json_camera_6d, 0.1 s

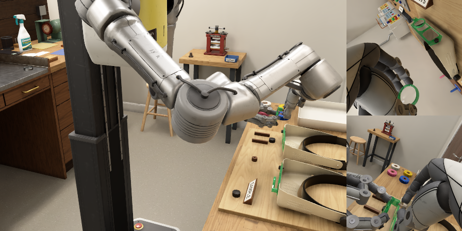R 344 -12 1049, -17 71 68, 32 -62 72, 3, tips 18 38 122, 18 66 124, 7 48 72, -11 45 63. L 314 5 1068, 95 23 -18, 27 -45 85, 29, tips 14 -24 134, 27 -69 135, 6 -69 135, -11 -47 60. Base. Camera 1466, 0 -91 -40
{"right": {"position": [0.344, -0.012, 1.049], "rotation": [-0.933, -0.338, 0.123, 0.319, -0.617, 0.720], "gripper": 0.003, "thumb": [0.018, 0.038, 0.122], "index": [0.018, 0.066, 0.124], "middle": [0.007, 0.048, 0.072], "ring": [-0.011, 0.045, 0.063]}, "left": {"position": [0.314, 0.005, 1.068], "rotation": [-0.116, 0.863, 0.491, 0.274, -0.447, 0.851], "gripper": 0.029, "thumb": [0.014, -0.024, 0.134], "index": [0.027, -0.069, 0.135], "middle": [0.006, -0.069, 0.135], "ring": [-0.011, -0.047, 0.060]}, "base": [0.000, 0.000, 0.000]}

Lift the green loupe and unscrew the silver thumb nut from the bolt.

{"right": {"position": [0.345, -0.012, 1.050], "rotation": [-0.921, -0.361, 0.147, 0.315, -0.466, 0.827], "gripper": 0.006, "thumb": [0.018, 0.035, 0.122], "index": [0.018, 0.068, 0.124], "middle": [0.007, 0.048, 0.072], "ring": [-0.011, 0.045, 0.064]}, "left": {"position": [0.321, -0.003, 1.079], "rotation": [0.030, 0.584, 0.811, 0.281, -0.784, 0.554], "gripper": 0.014, "thumb": [0.011, -0.057, 0.123], "index": [0.022, -0.049, 0.127], "middle": [0.006, -0.058, 0.130], "ring": [-0.011, -0.047, 0.061]}, "base": [0.000, 0.000, 0.000]}
